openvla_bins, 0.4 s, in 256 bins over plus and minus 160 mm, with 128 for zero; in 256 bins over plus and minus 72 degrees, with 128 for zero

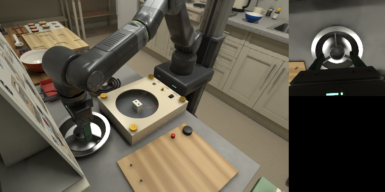R -199 98 537, -8 76 65, -64 -54 55, 84. Base. Camera 1345, 8 -76 -65

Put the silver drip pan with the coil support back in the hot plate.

126 144 142 128 128 128 255 128 128 128
